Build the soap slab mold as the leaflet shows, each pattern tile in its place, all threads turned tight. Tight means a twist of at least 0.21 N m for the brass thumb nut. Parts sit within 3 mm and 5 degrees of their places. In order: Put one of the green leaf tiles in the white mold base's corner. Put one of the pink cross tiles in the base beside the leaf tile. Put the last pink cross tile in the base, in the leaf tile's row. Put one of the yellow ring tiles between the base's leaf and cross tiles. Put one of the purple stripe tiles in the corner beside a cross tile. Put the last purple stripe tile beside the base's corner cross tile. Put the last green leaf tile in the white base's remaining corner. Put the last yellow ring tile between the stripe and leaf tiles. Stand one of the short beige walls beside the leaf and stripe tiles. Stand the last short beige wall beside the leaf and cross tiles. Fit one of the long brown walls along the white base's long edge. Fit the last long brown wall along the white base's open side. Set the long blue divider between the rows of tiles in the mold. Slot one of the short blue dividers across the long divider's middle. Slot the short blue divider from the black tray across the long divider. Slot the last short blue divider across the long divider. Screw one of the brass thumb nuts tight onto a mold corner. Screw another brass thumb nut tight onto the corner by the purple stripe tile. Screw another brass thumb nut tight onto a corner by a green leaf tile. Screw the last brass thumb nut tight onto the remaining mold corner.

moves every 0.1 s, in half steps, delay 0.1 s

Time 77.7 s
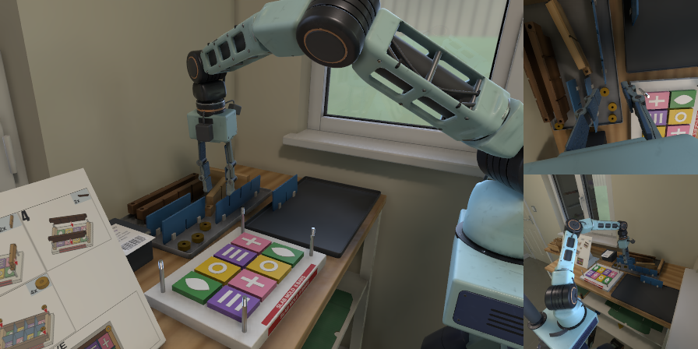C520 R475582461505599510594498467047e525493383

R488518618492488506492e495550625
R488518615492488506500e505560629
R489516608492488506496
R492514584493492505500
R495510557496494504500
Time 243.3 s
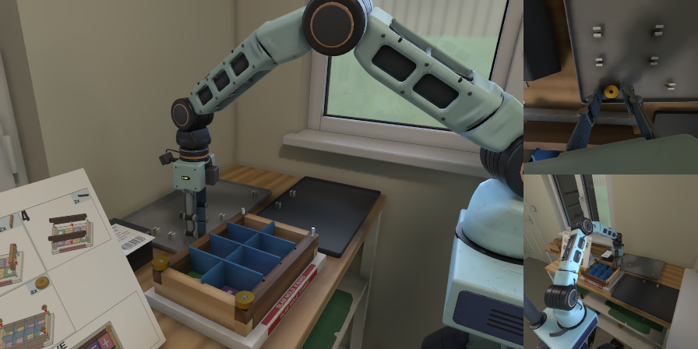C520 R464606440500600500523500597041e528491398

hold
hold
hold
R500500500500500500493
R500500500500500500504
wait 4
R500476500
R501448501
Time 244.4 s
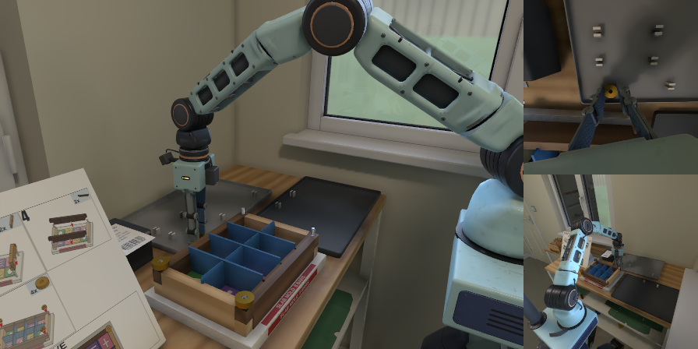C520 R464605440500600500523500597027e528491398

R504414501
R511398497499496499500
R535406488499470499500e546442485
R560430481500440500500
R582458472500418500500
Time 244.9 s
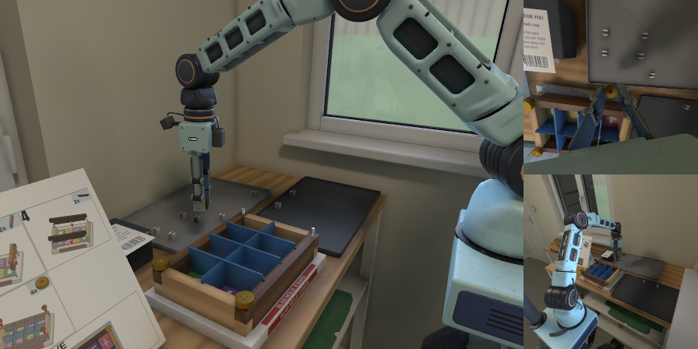C520 R470583439499600500507500600027e536479396

R595476469501404499500
R603486466500398497500
R603488466500400497500
R606488466499398499500
R602486468499400499500
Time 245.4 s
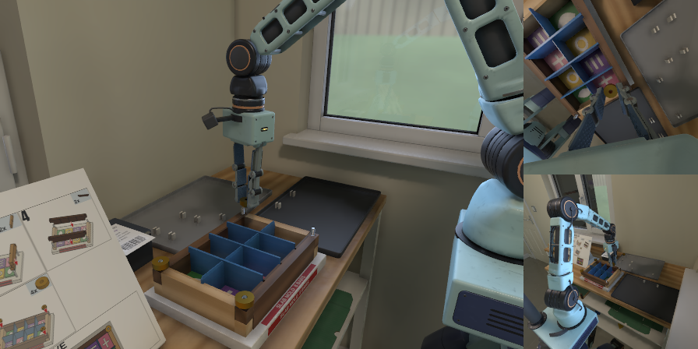C520 R496577430499600500426499567027e560461395

R604488468500400497500
R602490468500402497500
R595496469500404497500
R582508474500414497500
R552526485499448499500
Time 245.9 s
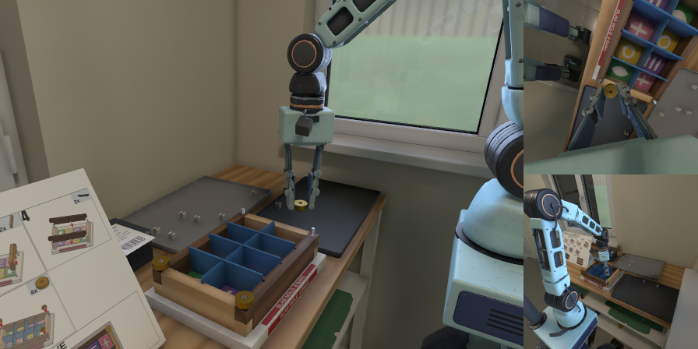C520 R524575421500600500402500481027e584451391

R522538493499482499500
R504526498
hold
R500500500
hold
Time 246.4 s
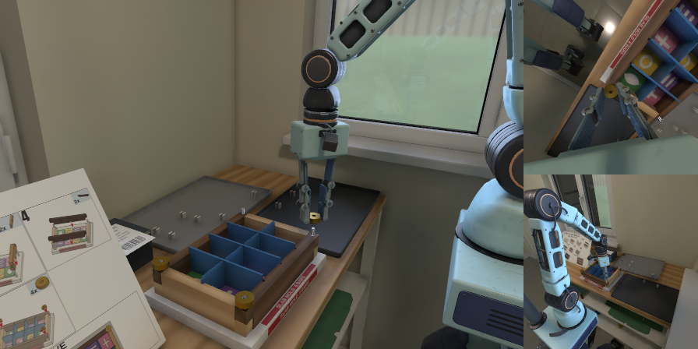C520 R528580419501600500406501466027e586451391

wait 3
R500502500
R500506500
R501510499501500501500
R501510499
R501508499
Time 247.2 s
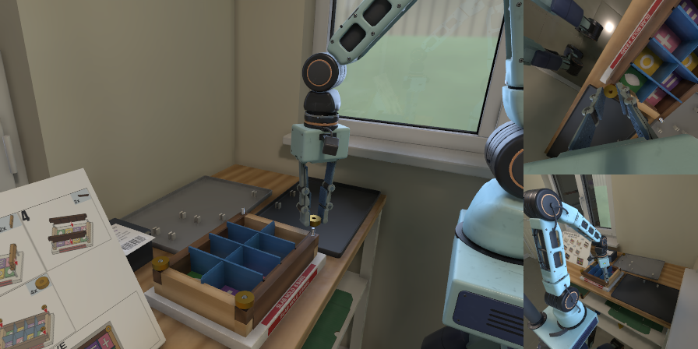C520 R529582419500600500406501467027e585451391

R500510500
R500510500
R500510500
R500510500
R500510500
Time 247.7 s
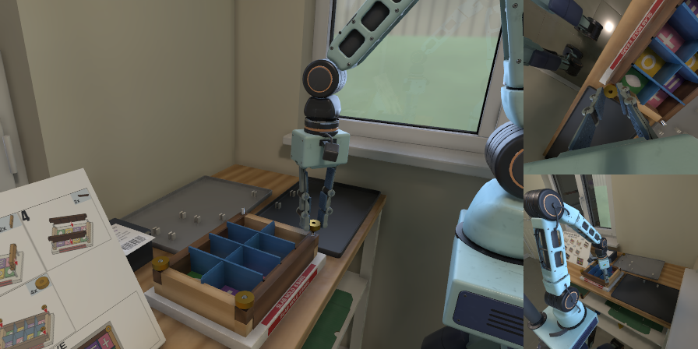C520 R529585419500600500406500467027e583451392

R500510500
R500510500
R500508500
R500500500
hold
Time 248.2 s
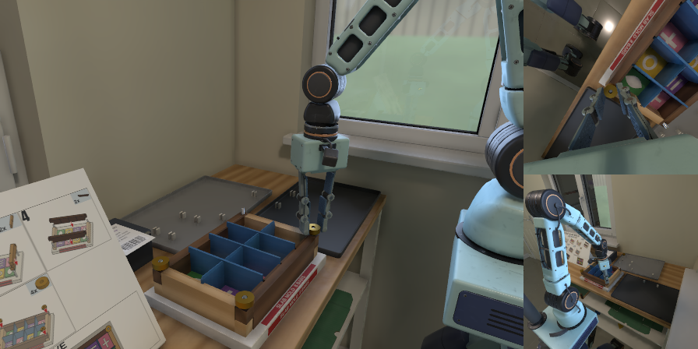C520 R528587419500600501406500467027e581452392

hold
hold
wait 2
R500500500499550501508
R500502500499600501500
R500502500500614500500
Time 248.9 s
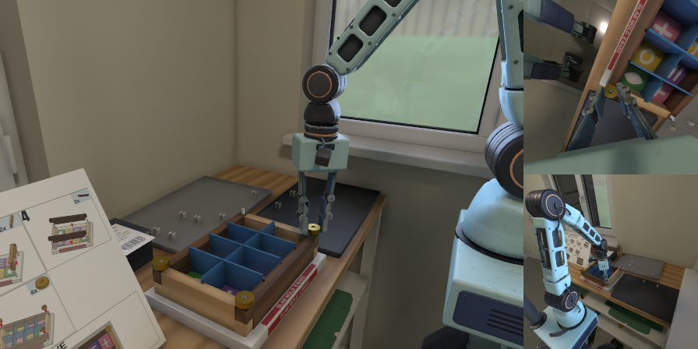C520 R529587419500600500400500492028e582452392

R500502500500616500500
R500502500500618500500
R500502500500620500500
R499502501500620500500
R499502501500618500500
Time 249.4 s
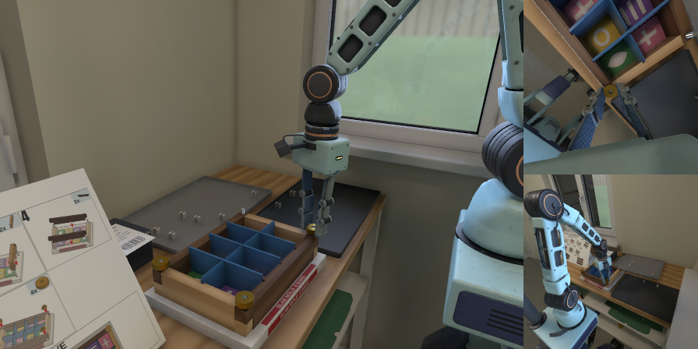C520 R529587419500600500449500586028e581452391

R499502501500618500500
R499502501500618500500
R499502501499618501500
R499502501500618500500
R499502501500620500500
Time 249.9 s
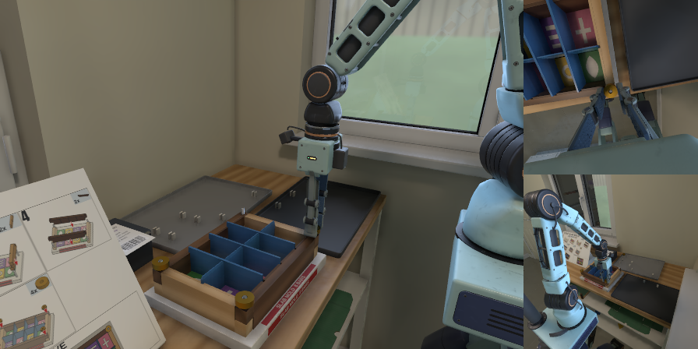C520 R529587419500600500554500584028e580452389

R499502501500618500500e492502485
R499502501501618501500
R500502503500616500500
R500502503500620500500
R500502503500618500500
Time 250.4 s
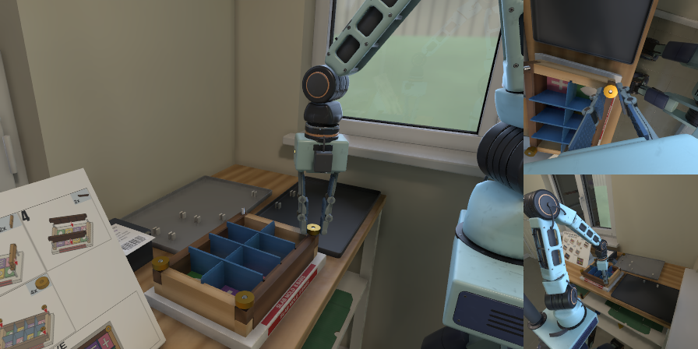C520 R529587419499600500599501488028e578452386

R500502503500618500500
R500502503500618500500
R500502503501616499500
R501502501501608499500e485504478
R501502501500570500500
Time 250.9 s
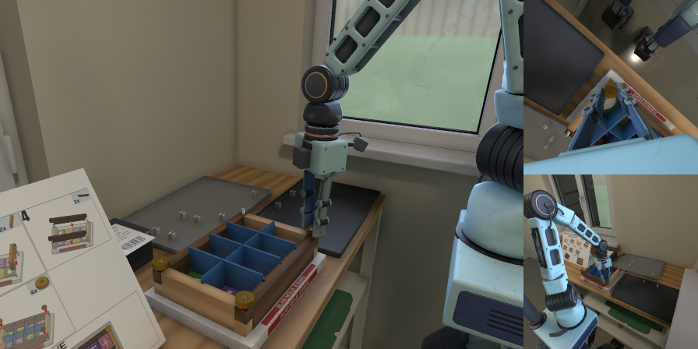C520 R528587419500600500534500406028e577453383

hold
hold
hold
R500500500500500500500
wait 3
R500500500500500500510
hold
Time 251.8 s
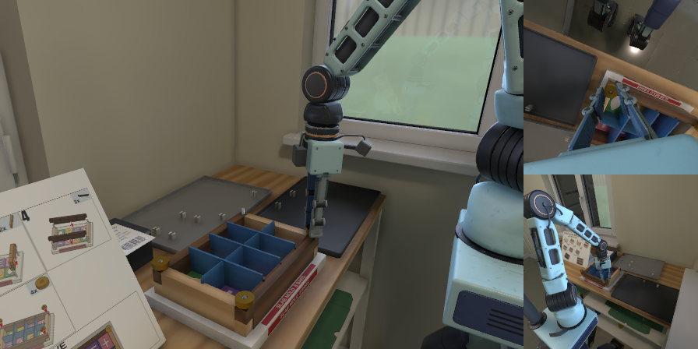C520 R528587419499600500513500401028e576453381

hold
hold
R500500500500482500500
R500500500501438499500
R500500503501400499500
